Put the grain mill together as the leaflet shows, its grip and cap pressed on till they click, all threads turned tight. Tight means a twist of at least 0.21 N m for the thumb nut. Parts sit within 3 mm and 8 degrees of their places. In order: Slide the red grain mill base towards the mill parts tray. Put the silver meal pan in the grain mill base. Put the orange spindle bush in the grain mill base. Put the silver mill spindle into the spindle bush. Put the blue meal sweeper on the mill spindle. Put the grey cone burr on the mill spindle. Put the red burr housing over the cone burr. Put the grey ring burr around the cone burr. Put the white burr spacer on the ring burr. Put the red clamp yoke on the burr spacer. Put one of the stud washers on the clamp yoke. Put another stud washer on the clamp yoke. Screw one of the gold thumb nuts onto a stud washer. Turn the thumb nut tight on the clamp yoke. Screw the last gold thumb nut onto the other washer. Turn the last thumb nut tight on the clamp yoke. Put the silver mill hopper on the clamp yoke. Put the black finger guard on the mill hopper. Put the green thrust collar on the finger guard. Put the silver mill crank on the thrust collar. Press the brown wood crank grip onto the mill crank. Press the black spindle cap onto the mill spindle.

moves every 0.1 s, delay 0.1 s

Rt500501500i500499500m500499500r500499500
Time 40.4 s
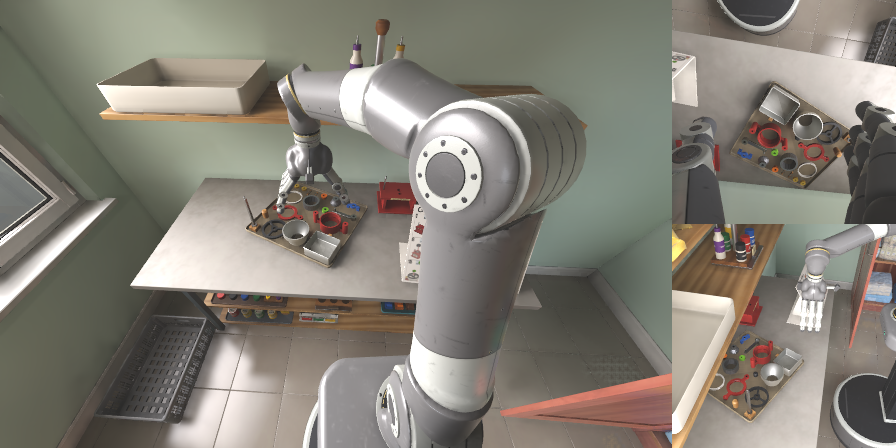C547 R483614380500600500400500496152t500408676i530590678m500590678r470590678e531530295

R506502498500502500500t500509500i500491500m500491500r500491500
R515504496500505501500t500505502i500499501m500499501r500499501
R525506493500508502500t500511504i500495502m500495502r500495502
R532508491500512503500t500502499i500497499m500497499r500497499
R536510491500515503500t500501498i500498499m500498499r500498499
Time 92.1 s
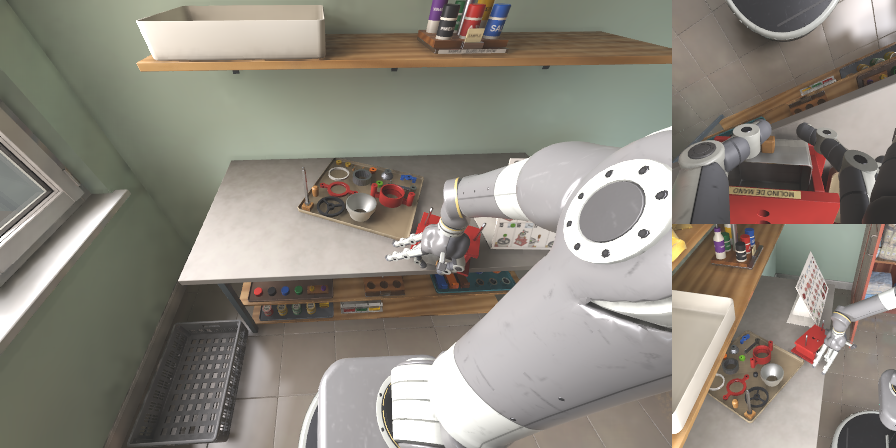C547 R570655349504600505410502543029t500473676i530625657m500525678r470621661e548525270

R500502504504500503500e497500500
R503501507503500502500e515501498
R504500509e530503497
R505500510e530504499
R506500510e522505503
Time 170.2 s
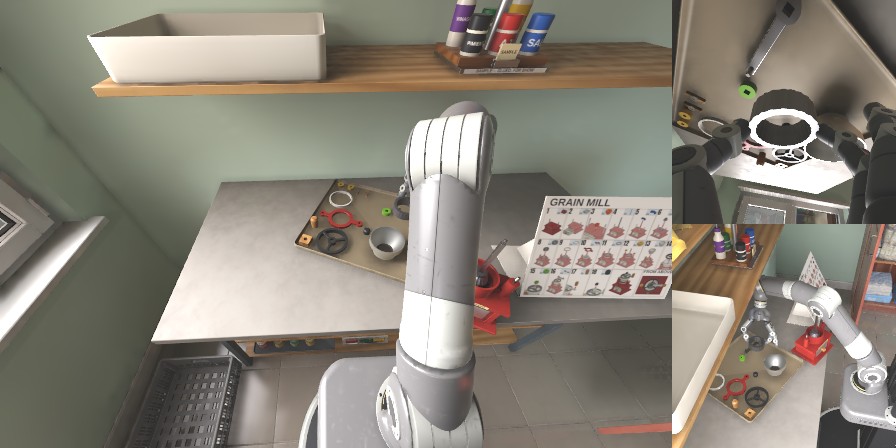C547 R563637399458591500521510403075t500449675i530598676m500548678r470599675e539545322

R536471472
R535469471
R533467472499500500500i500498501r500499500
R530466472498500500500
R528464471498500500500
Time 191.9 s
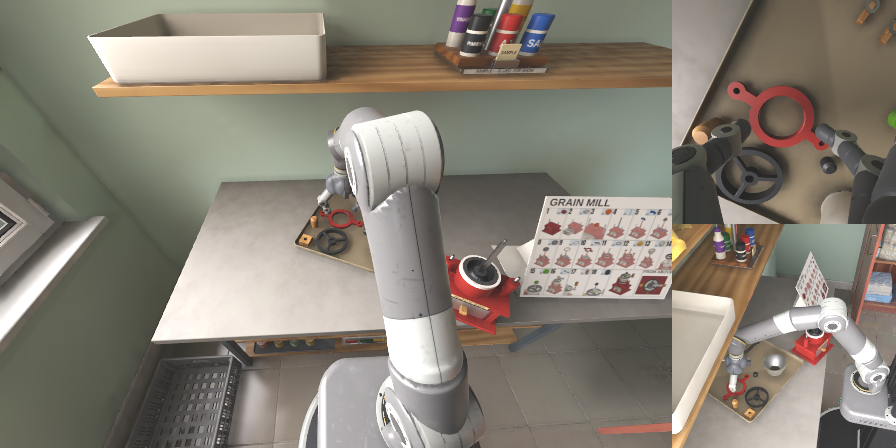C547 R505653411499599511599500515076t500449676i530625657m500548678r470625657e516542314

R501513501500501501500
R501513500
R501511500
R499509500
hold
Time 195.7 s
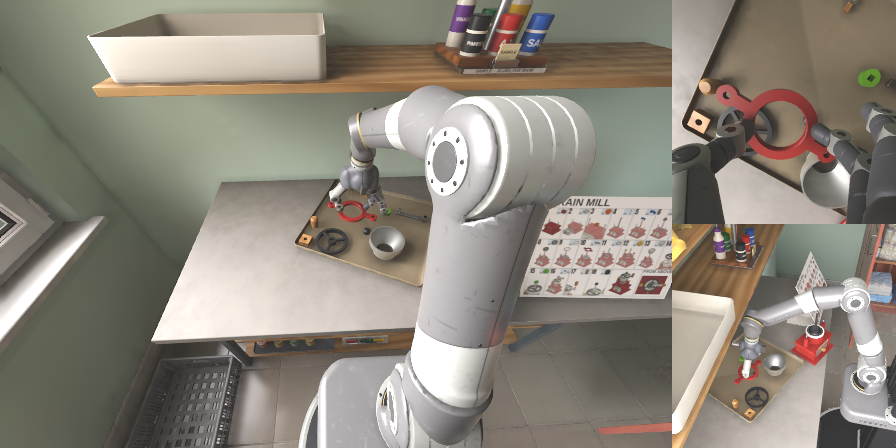C547 R516635395494599513599504513066t500454676i530595676m500543678r470596676e536530296

R537470475500501501500
R538470475
R538471476
R537471477
R530476481499501500500
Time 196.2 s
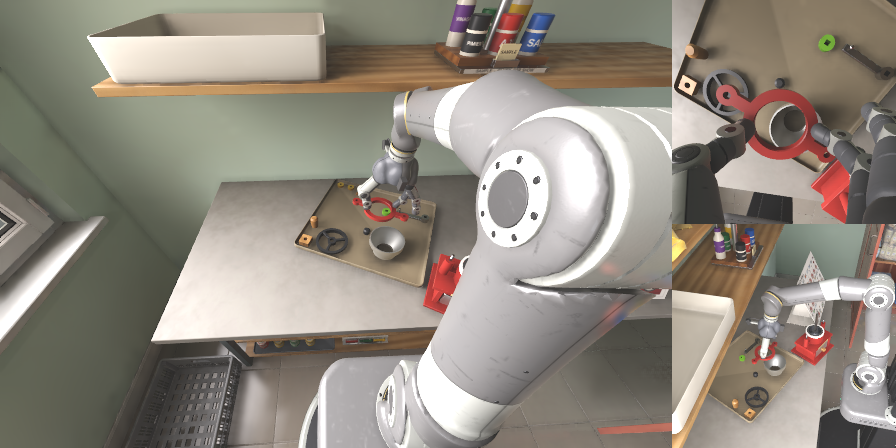C547 R536619381492599513599506512066t500454676i530595676m500543678r470594677e538525276

R524481485
R527480484
R534475478
R537472474499501499500
R537472472
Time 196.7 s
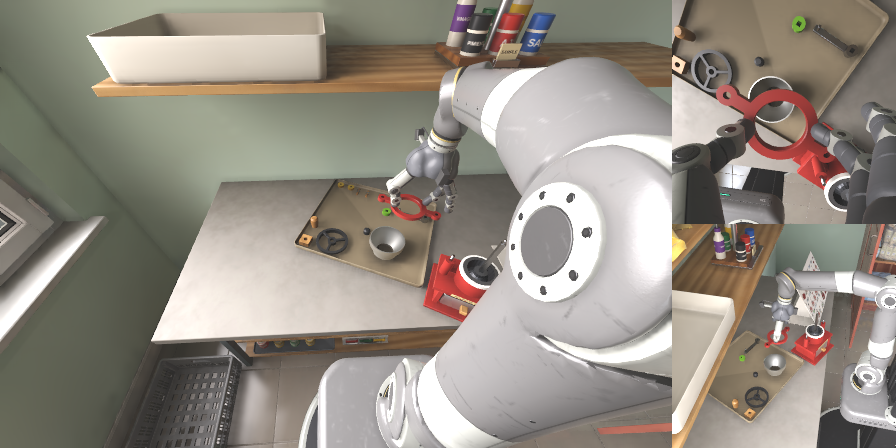C547 R553606370492599513599506511066t500454676i530595676m500543678r470594677e537524265

R537474472
R537475470499501499500
R536477468499501498500
R535479467
R536482465499501498500e493501488
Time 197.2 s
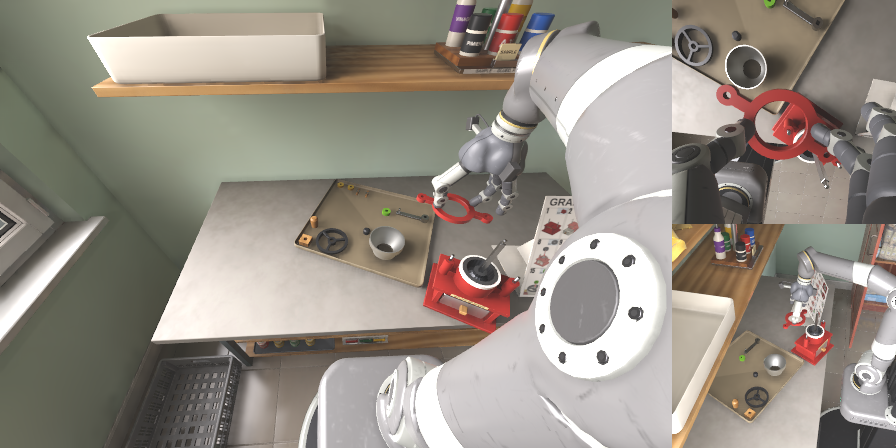C547 R573593353494599513599504509066t500454676i530595676m500543678r470594677e535524255

R536487463498501497500
R531499464498501497500
R527514468498501497500
R518532480
R506545494
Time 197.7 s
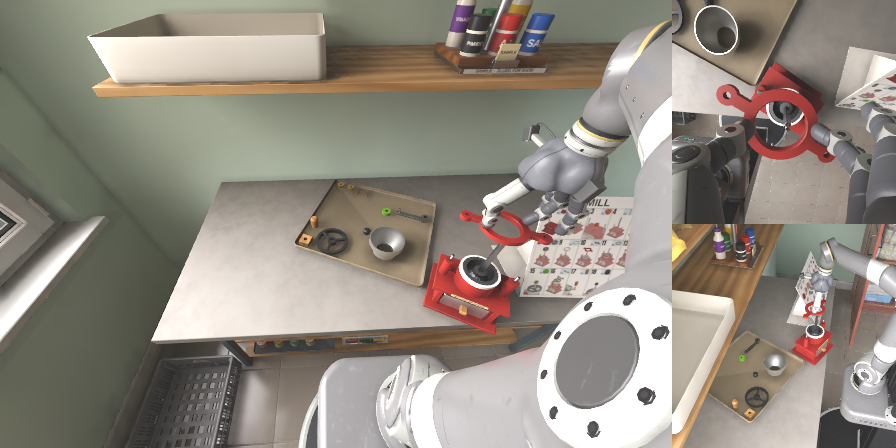C547 R591590334499599511600500508066t500454676i530595676m500543678r470594677e532525248

R500547500
R500542500500500499500
R500532500
R499523500
R499512500
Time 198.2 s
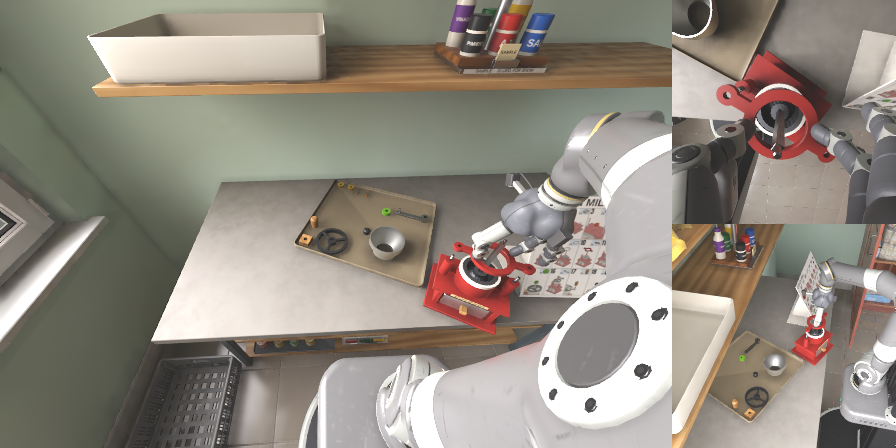C547 R593614332500599510600500508066t500454676i530595676m500543678r470594677e533525249

R500503500
hold
hold
R500499500
R500501500
R500503500501501500500
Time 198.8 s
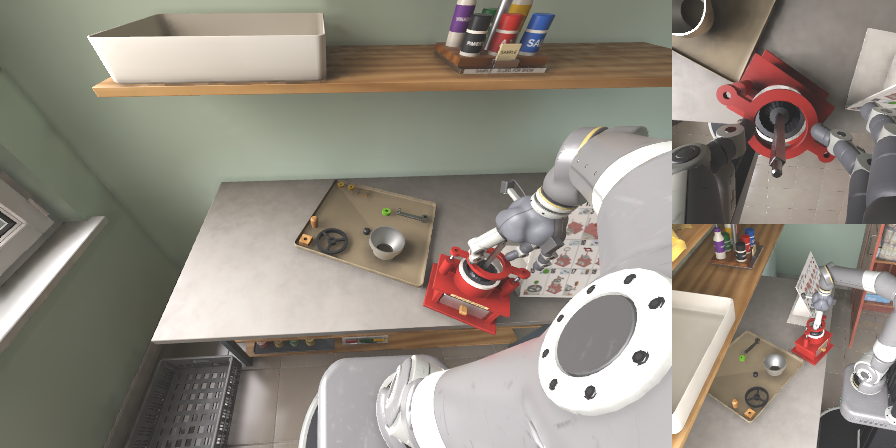C547 R593617332500599510600499508066t500454676i530595676m500543678r470594677e533525250

R500504500
R500504499
R500505500
R500505500
R500504500
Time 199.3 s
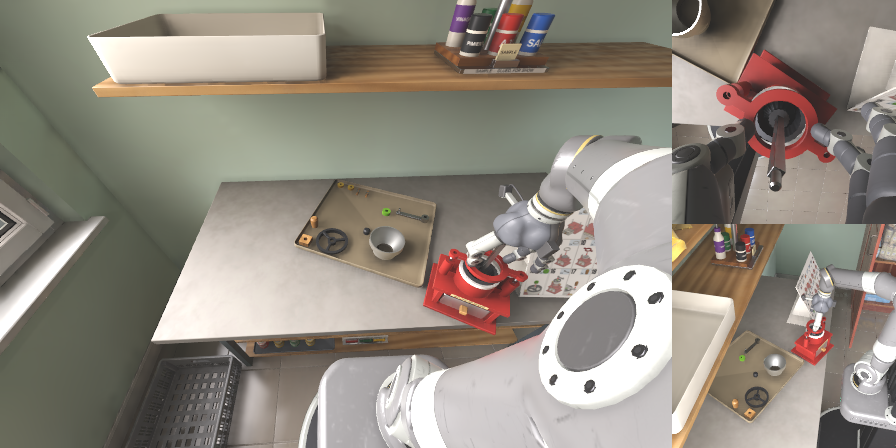C547 R593620332500599511600499507066t500454676i530595676m500543678r470594677e533525250

R500504500
R500504500
R500504500
R500504500
R500505500
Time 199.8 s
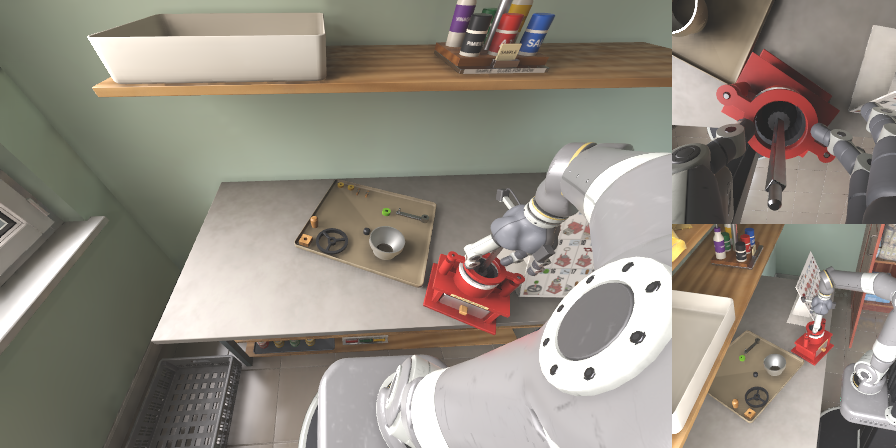C547 R593623332500599511600499507066t500454676i530595676m500543678r470594677e534525251

R500504500
R500504500
R500499500
hold
hold
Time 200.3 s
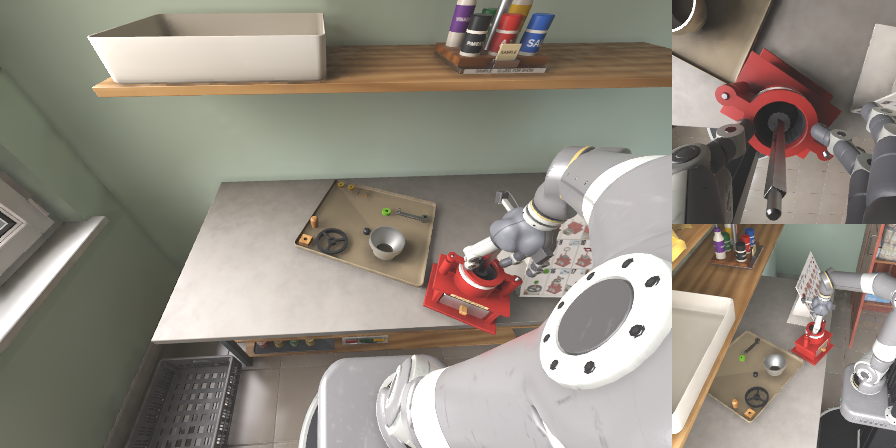C547 R593624332500599511600500507066t500454676i530595676m500543678r470594677e534525251

hold
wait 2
R500499501
R500499501498500500500
R500499502496500499500
R500500502496500499500
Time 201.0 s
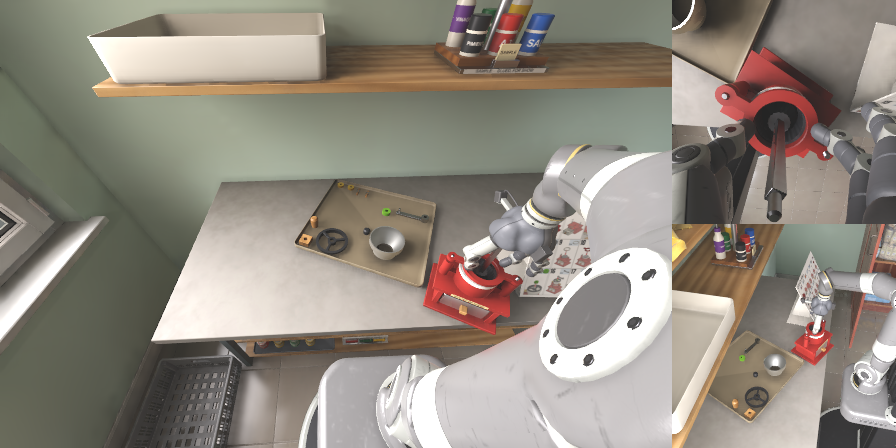C547 R593624332500600509600499507066t500454676i530595676m500543678r470594677e534524252

R499501501497501500500
R500502501498501500500
R500503501
hold
hold
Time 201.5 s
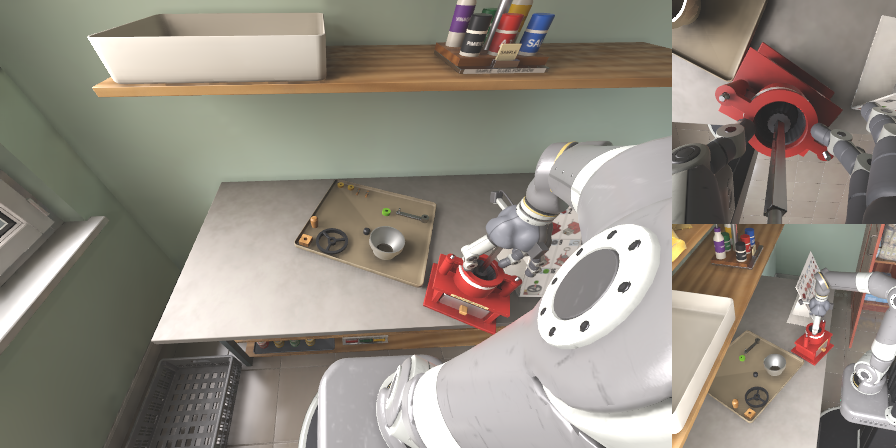C547 R592625333501600505600499507066t500454676i530595676m500543678r470594677e535524255

R500499500
Rt500516497i500505498m500475494r500506497
Rt500504499i500518490m500492498r500517491
R500498500500500499500t500493500i500522487m500507500r500521488
R499491500499498498500t500491500i500521486m500511500r500524484
R496486501498496497500t500490500i500515489m500513500r500514489
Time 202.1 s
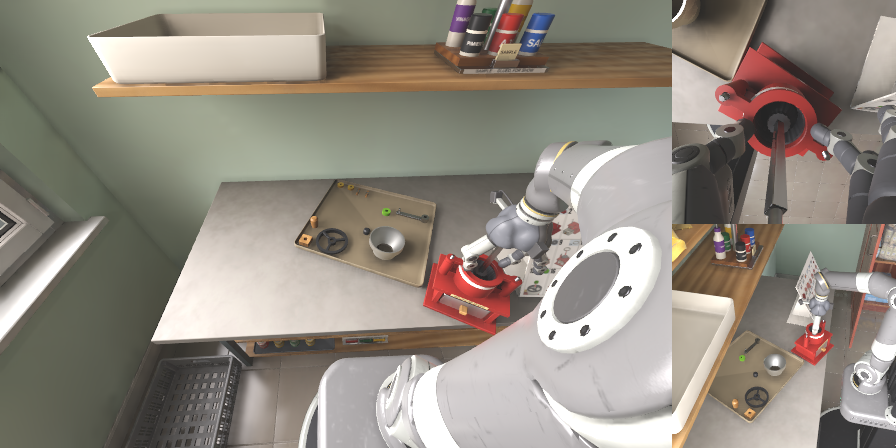C547 R592624333502600504600498508069t500452676i530613666m500544678r470611668e535524255

R492488502497493494500t500494500m500507500r500510492
R489492504495491492500t500498500m500502500
R488497505494490491500i500502498
R490502507494490491500m500499500
R493506508494490491500
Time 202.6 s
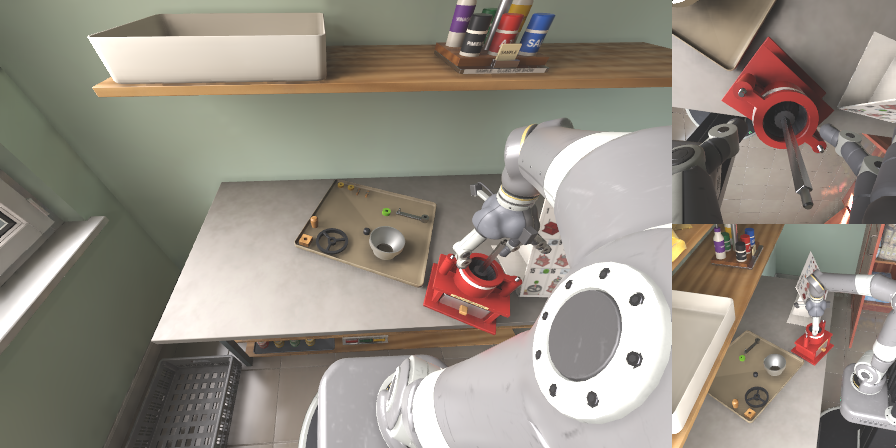C547 R588620335515599498596486524085t500445676i530624657m500554678r470625657e533524252

R495510509493490490500
R495513508493491490500
R496515506494492491500
R497514504495493493500
R497511504496495495500
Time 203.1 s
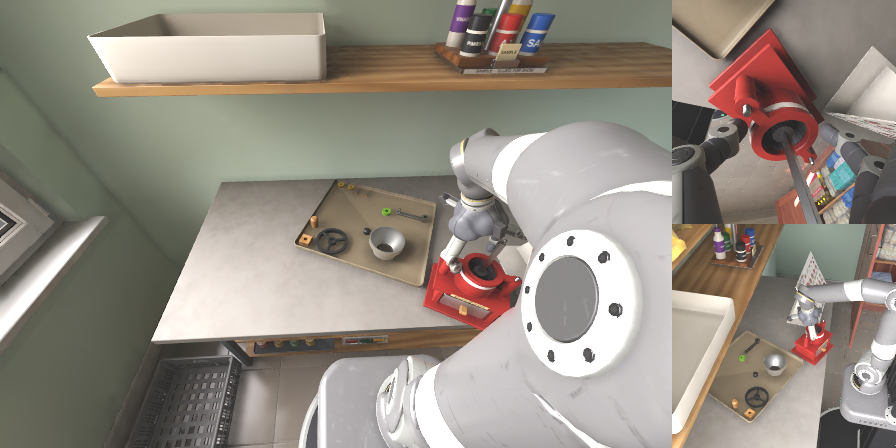C547 R586626339533594490587474543085t500445676i530625657m500553678r470625657e535524258

R498506502
hold
hold
hold
hold
R502500500
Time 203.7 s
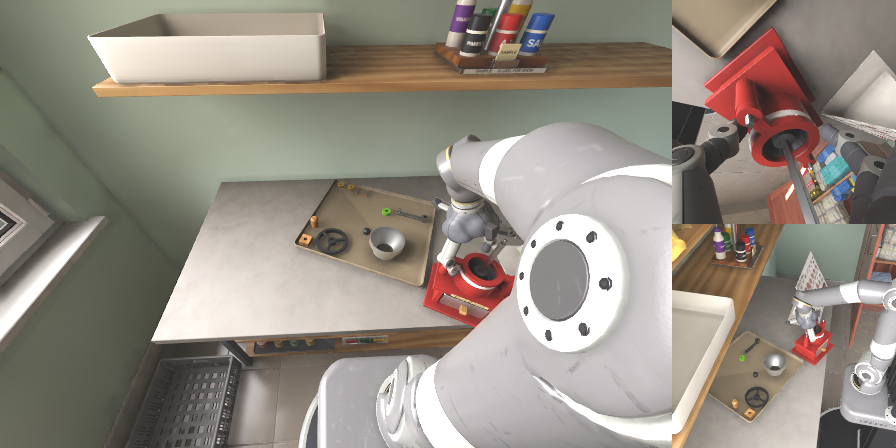C547 R585628339537592489585472546085t500445676i530625657m500553678r470625657e535524260

R505500500
R505500500
R504500500
R503500500
R503500500
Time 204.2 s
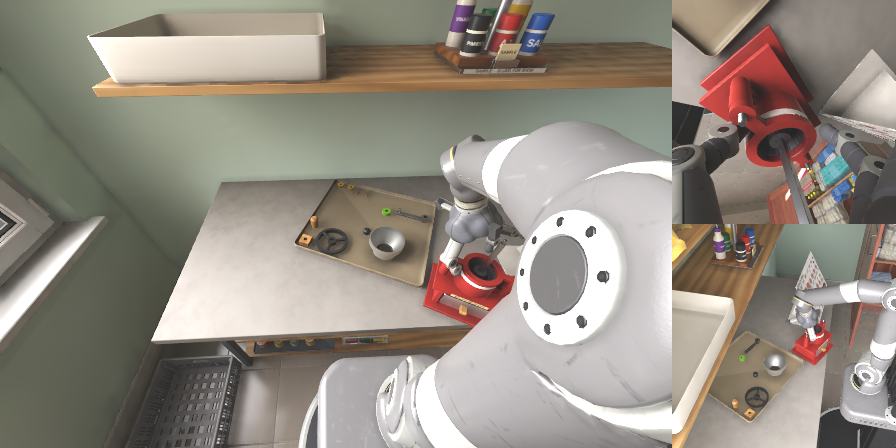C547 R587628339536592489585472546085t500445676i530625657m500553678r470625657e536524261

hold
hold
R499500500
R496500500
R495500499
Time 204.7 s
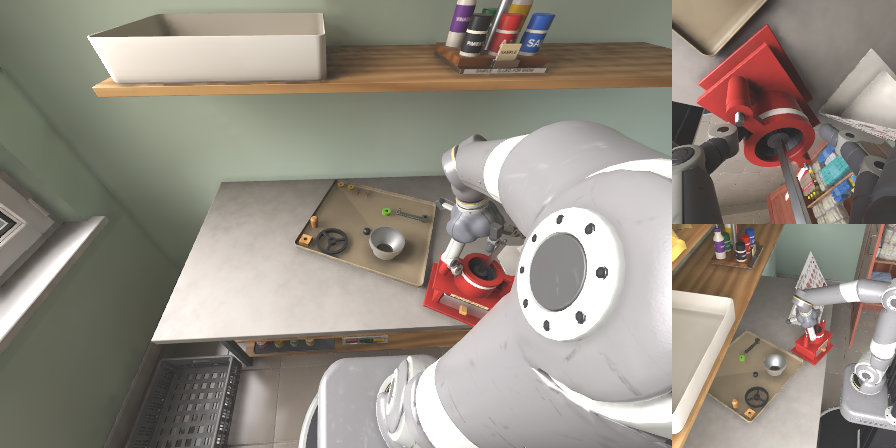C547 R587628339536592489585472546085t500444676i530625657m500553678r470625657e536524261

hold
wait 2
Rt500498501m500502501
Rt500489503m500512502
Rt500478503m500525502
Rt500469500m500531500
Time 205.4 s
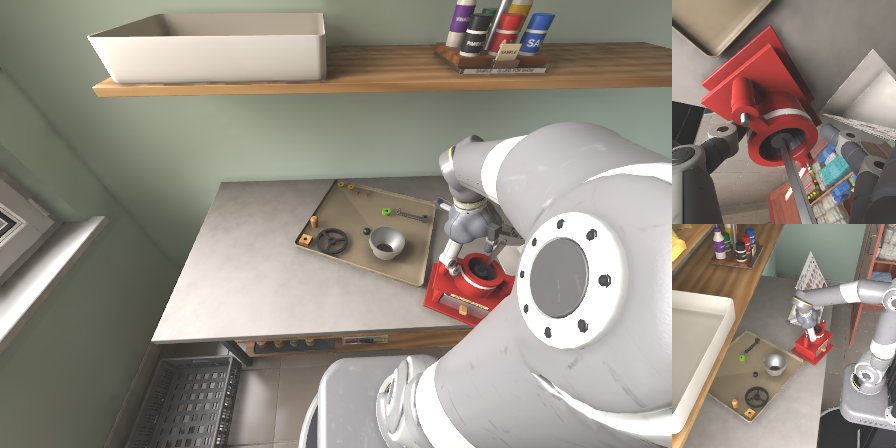C547 R586628339536592489585472546091t500442677i530625657m500556679r470625657e536524261

Rt500473498m500524498
Rm500515497
Rt500491498
Rt500496498m500503499
Rt500499499m500500499
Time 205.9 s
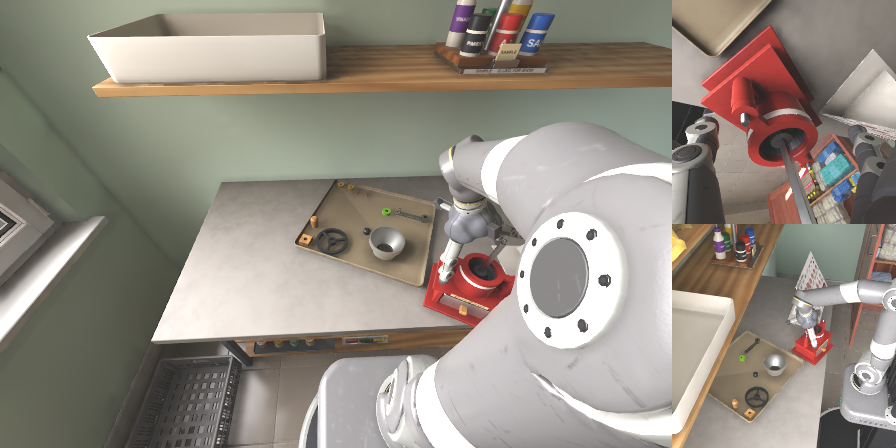C547 R586628339536592489585472546152t500409677i530625657m500590678r470625657e536524260

R495496503500500502500t500504499m500495500
R489491507500501503500t500505499m500494500
R484492516501502505500t500509499m500495500
R481497527502504507500t500505500m500495500
R482503532502505508500t500508500m500497500
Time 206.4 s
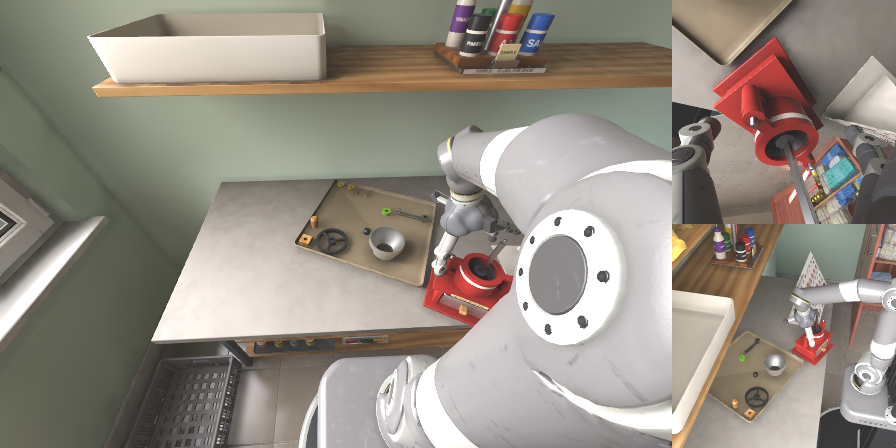C547 R582626343532594489586476544147t500414676i530625657m500584678r470625657e536524262

R485506531502504507500t500504502i500497502m500489503r500499501
R486507532502504507500t500501500i500499500m500497500r500500499
R485509536503504507500t500507499i500501500m500490499
R485511539503504507500t500509499m500493498
R484511540503505507500t500509499m500491499
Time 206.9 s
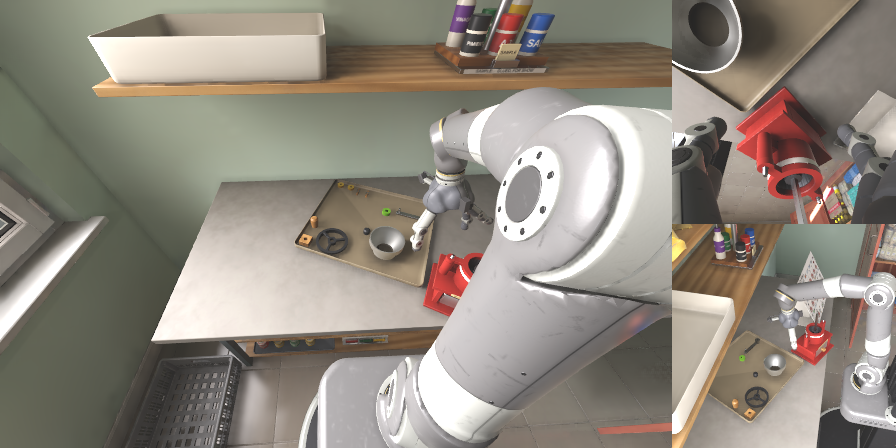C547 R572629361518598490592487536131t500421677i530623657m500575679r470622659e541525278

R484512541503505507500t500507500m500489500r500504496
R484512541502505506500t500506500m500488500
R484512540502505505500t500506500m500488500
R484512540503505505500t500508500m500489500
R484512540503505505500t500508500m500488500
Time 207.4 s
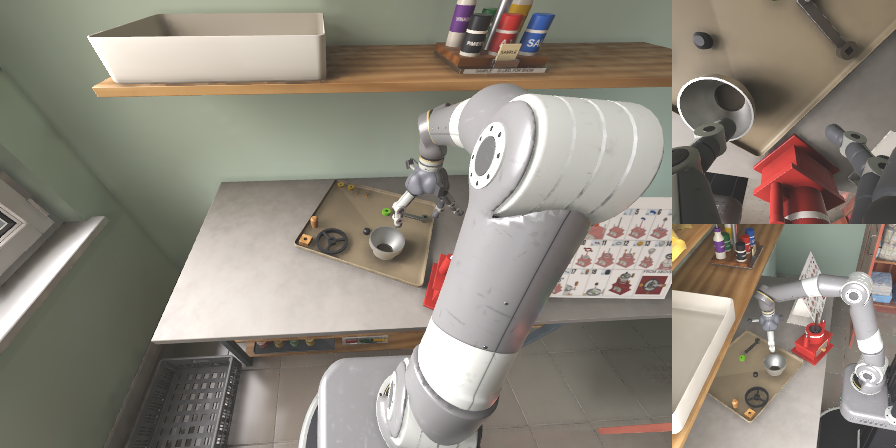C547 R563636384506600492597497526103t500432676i530625657m500558678r470620661e546531298

R484512540503505504500t500509500m500488495
R483512540502505503500t500509500m500488490
R482512540502505502500t500509500
R482512540503506502500t500509500m500495493
R482511540503506501500t500509499m500495492
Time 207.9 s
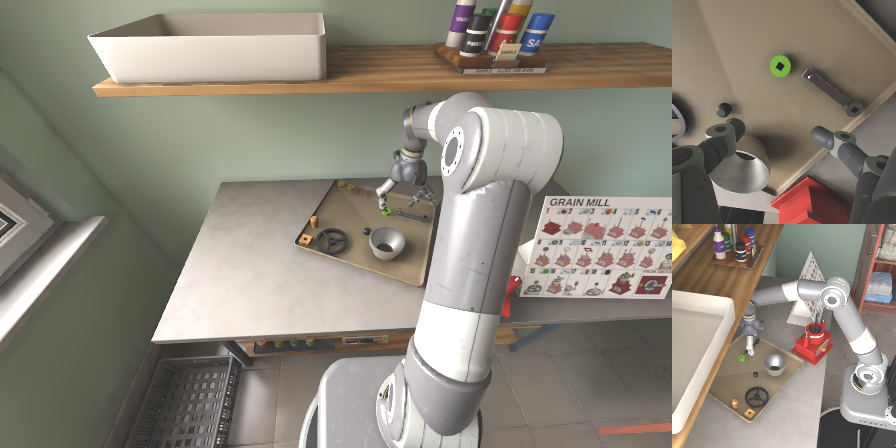C547 R553642407498600494599503516074t500443676i530625657m500540670r470620661e547542317

R482511539502505500500t500511492m500490492e497525530
R480512539502505500500t500512487m500495494e496527529
R479512539502505499500t500513483m500490497
R478512538502504498500t500511487m500489499
R479513536502504498500t500508493m500493500
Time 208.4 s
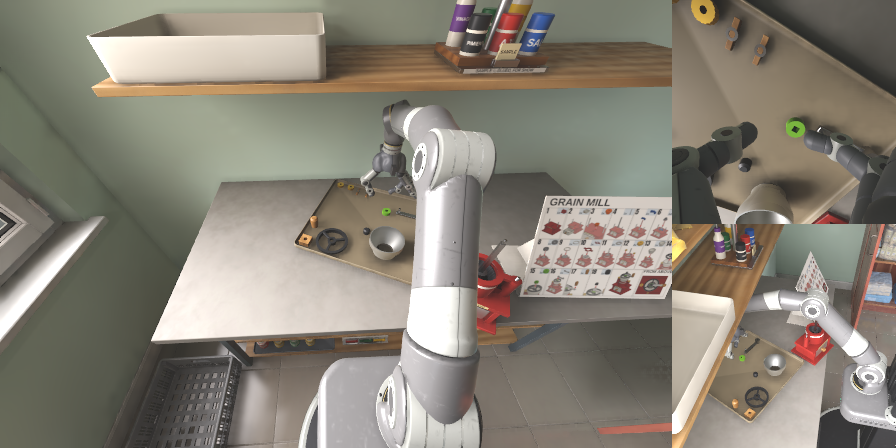C547 R542649429497600497600503506048t500460665i530625657m500531660r470620661e544557335

R481514534502504499500t500505498m500495500
R484513529502503499500t500504500m500497500
R489511522t500504501
R493506513t500505501
R498502505t500507501
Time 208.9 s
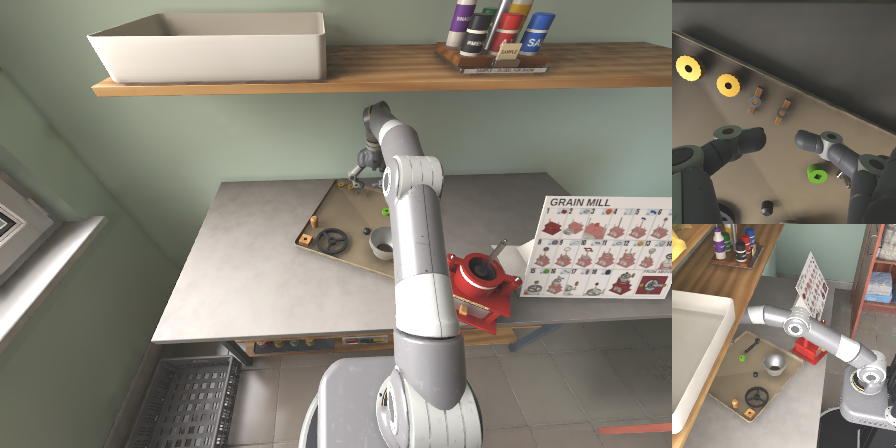C547 R533656446500600499600500500028t500470657i530625657m500521660r470620662e537577348

R500499501501500500500
Rt500502500m500499500
R500500500t500501499i500498502m500496499r500504496
R501504500i500500501m500498499r500505496
R502509500501501499500t500503499i500496504m500495498r500503497
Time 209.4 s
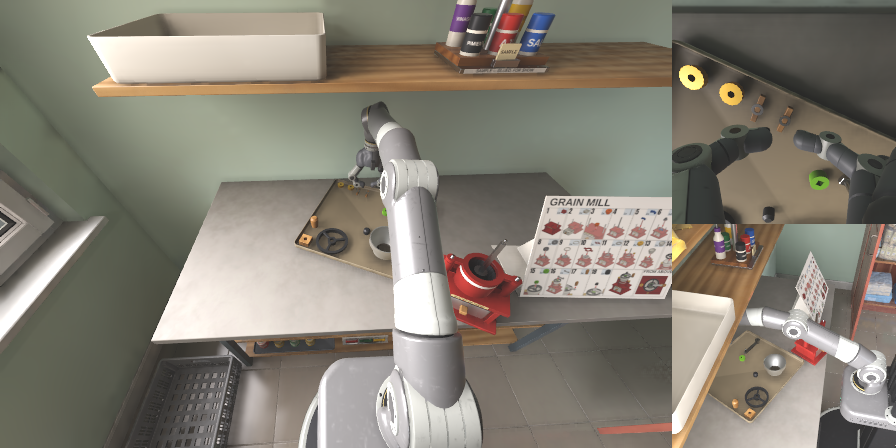C547 R532656447500600500600500500021t500475658i530625657m500520660r470619662e536578349

R502514500t500502500i500500499m500502500
R501516500m500503501r500505496
R500514500i500503497r500503497
R500511500
R500506500r500505496
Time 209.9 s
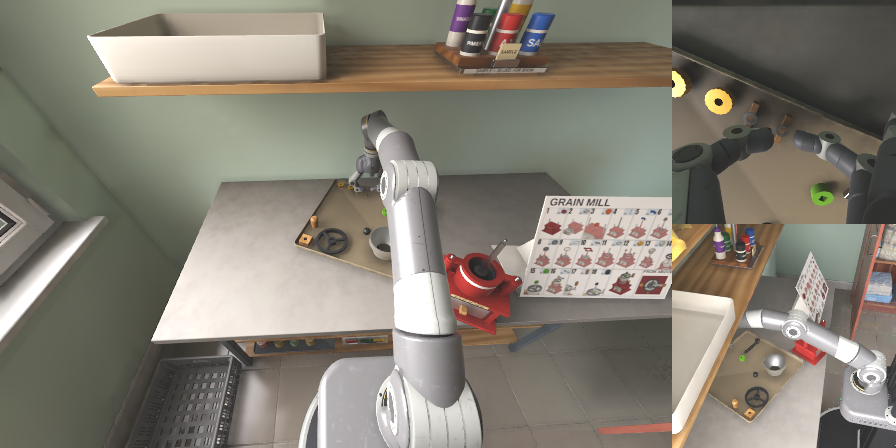C547 R533663447501600500600499499020t500477658i530620661m500520660r470620661e536579349

Rr500505496
R500500500i500505496
Rr500504496
Rt500501500i500502498m500499500
Rt500505500m500495500
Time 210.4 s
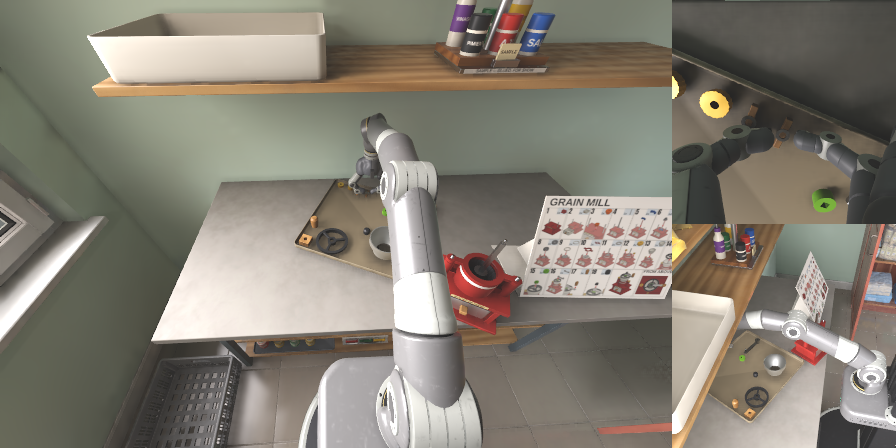C547 R533665447501600500600499499020t500477658i530624657m500521660r470623659e537579350

hold
Rm500495500
Rt500503500m500495500
Rt500503500m500495500
Rt500503500m500495500
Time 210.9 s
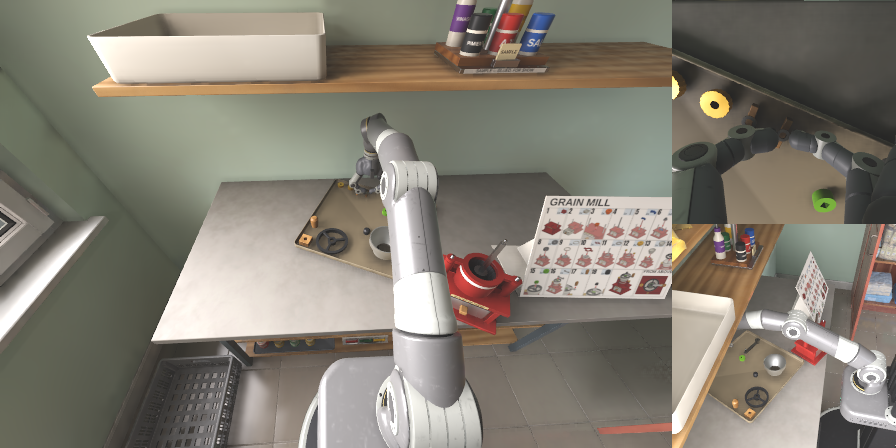C547 R533665447501600501600499499010t500482658i530625657m500515660r470624657e537579350

Rt500499500m500499500
Rt500501499i500497503m500497498r500497503
Rt500502498i500493506m500495497r500493506
Ri500493506r500493506
Rt500502499i500493506m500496498r500492506
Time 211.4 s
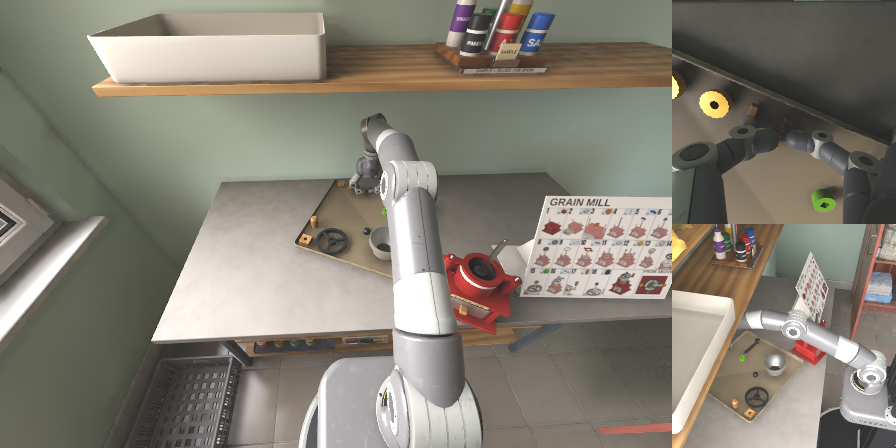C547 R533665447501600501600499499007t500483658i530622659m500513660r470622659e537579350

R500498499i500493505r500492506
R500497499t500503499m500495498r500492506
R500497499i500496503m500495497r500492505
R500493500500499500500i500494504r500492505
R500487499500498499500i500493504r500494504
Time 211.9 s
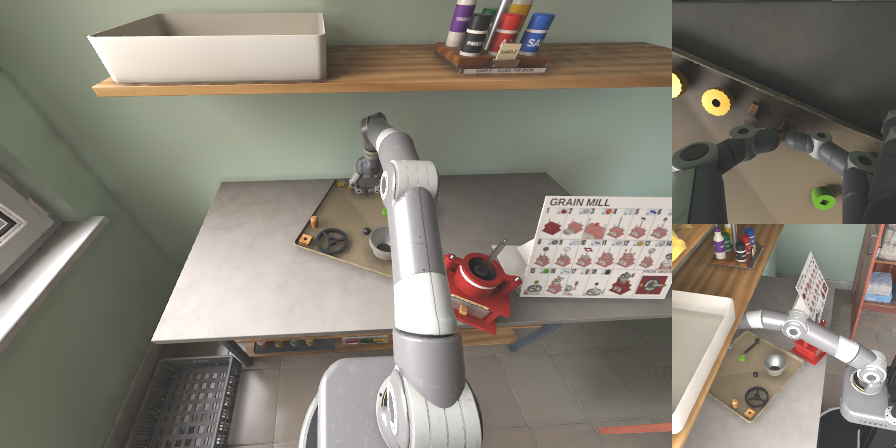C547 R533664447501600501600499499005t500483658i530613667m500511660r470610668e537579349

R503480492500496499500t500503498i500495503r500493504
R506475483500493499500i500496502m500496498
R510474472501491499500i500495503r500497501
R512476462501490499500r500498501
R515478456500490499500e512453462
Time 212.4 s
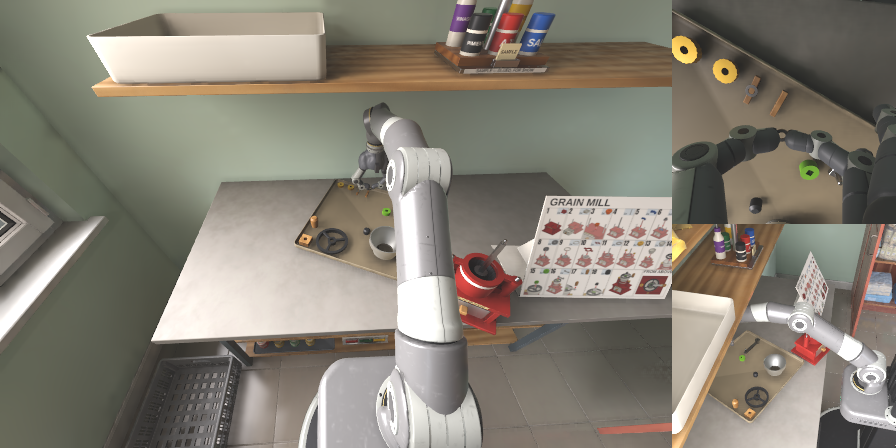C547 R535653440502600502600497509005t500483658i530605671m500511660r470601673e538566342

R516481455499491499500e512459461
R517483454499493499500e509464461
R517484453499493499500e507468460
R517485453499493499500
R517486453499494500500
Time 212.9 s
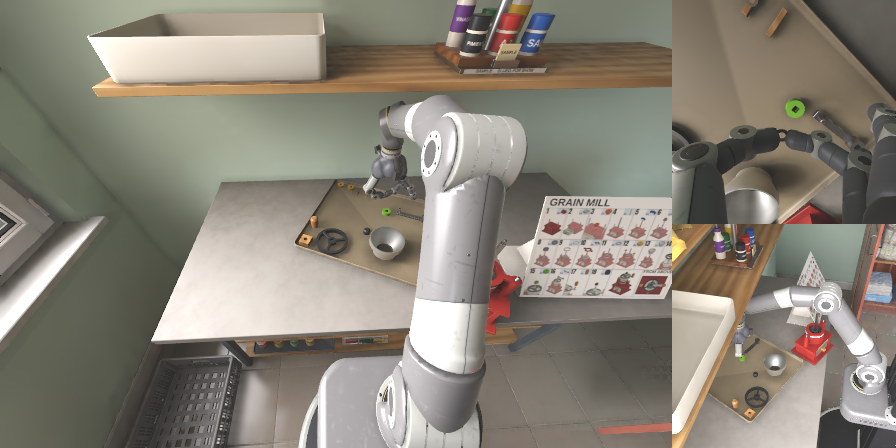C547 R544643415504600503596495526005t500483658i530601673m500511660r470600674e543542319

R517486453499494500500
R518485454498494500500
R518485454498494500500
R518485454498494500500
R519484454499494500500
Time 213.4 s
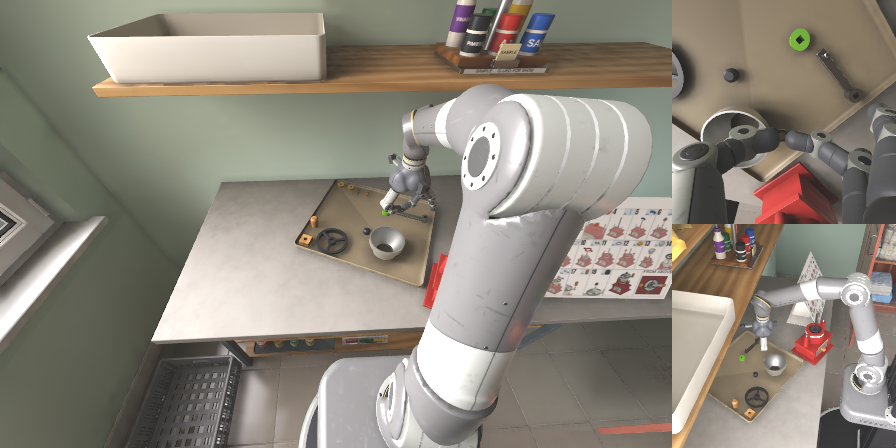C547 R554635388504600504593495537005t500483658i530601673m500511660r470600674e544530294

R520484455499494500500
R520484455498494500500
R520484455498493500500
R521485455498492501500
R521485455497491501500
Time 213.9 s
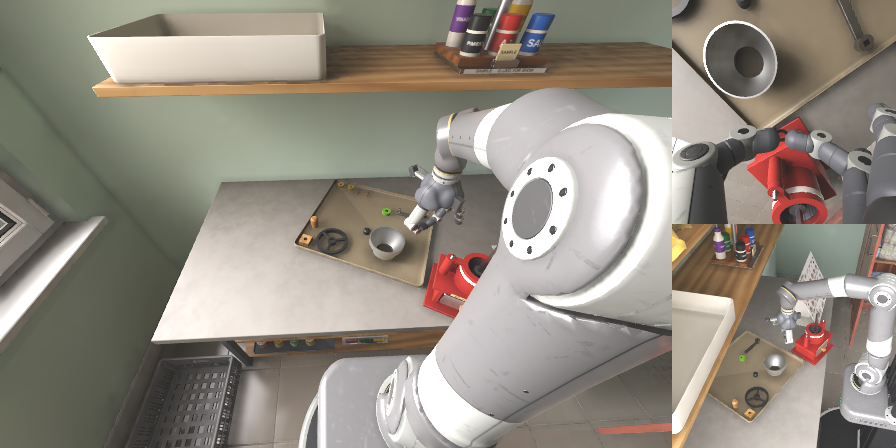C547 R564627363503600504587495549005t500483658i530601673m500511660r470600674e539524270

R520488459497491501500
R518493464498490501500
R514500475498491501500
R508507488498493501500
R503509496
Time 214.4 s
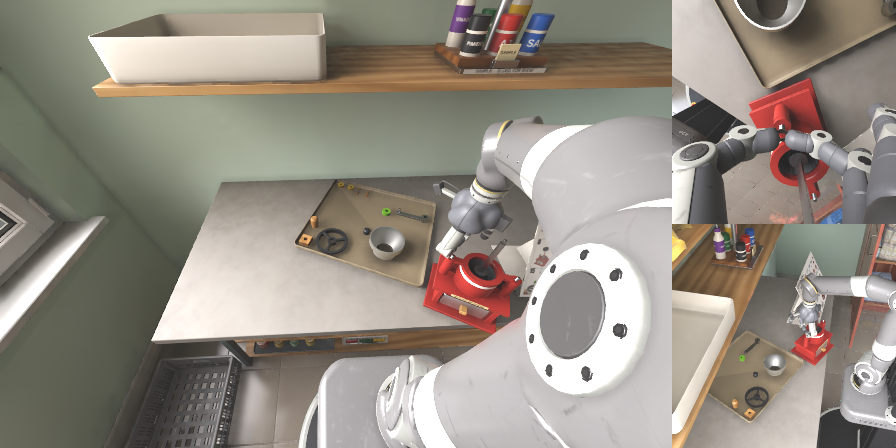C547 R574622342501600502577498564005t500483658i530601673m500511660r470600674e534524255

R501504499499499500500
hold
hold
hold
R500501501
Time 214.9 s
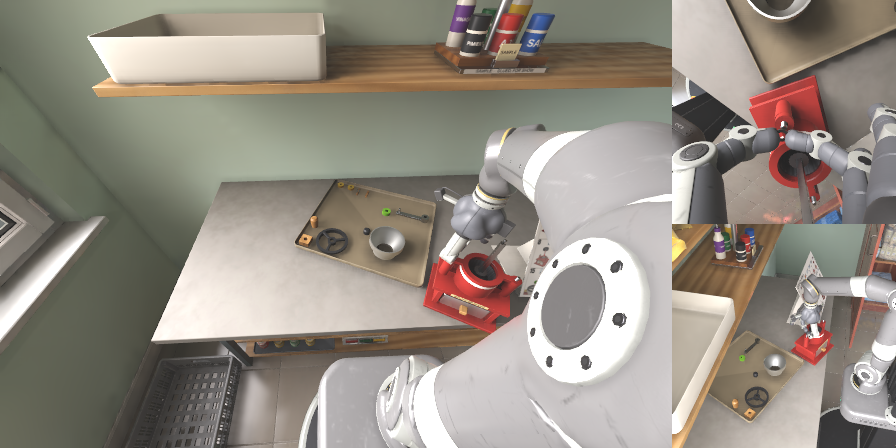C547 R575624340500600500575500567005t500483658i530601673m500511660r470600674e534524255

R500503502499500500500
R500504502
R501504502
R501504501
R500505501
